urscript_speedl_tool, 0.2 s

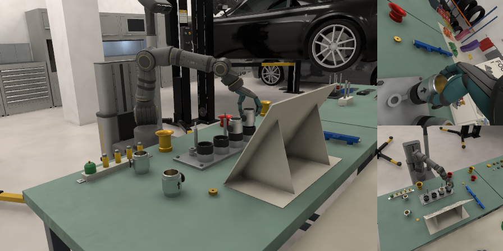R 233 292 1165, 0 100 -2, 100 0 -8, 46, tips 14 10 105, 19 68 105, 4 68 105. Base. Camera 419, -1 28 96, 100 4 0

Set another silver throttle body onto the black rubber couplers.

speedl(in_tool([0.001, 0.000, 0.026, 0.00, 0.00, 0.00]), a=5)
rq_move(157)
set_thumb([0.000, 0.000, 0.000])
set_index([0.000, -0.007, -0.004])
set_middle([0.000, 0.000, 0.000])
set_base([0.000, 0.000, 0.00])
